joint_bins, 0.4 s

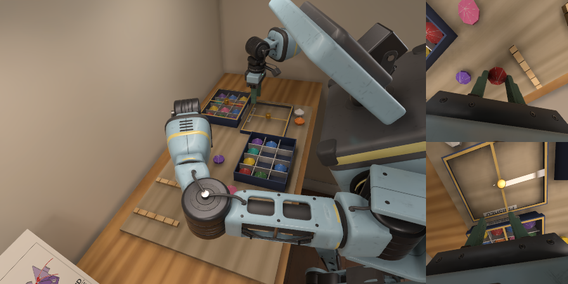R joints 135 63 -95 109 -82 95 -131, 481 -332 102, 1 0 -100, 4 100 0, 49. L joints 123 20 -84 82 90 -97 11, 566 80 77, 0 0 -100, 79 62 0, 38. Torso joints 347. Base. Camera 231 609 693, 34 -68 -65, -92 -38 -9

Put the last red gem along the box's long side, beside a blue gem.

126 74 121 79 130 118 147 114 139 120 129 175 146 127 242 84 124 128 128 128
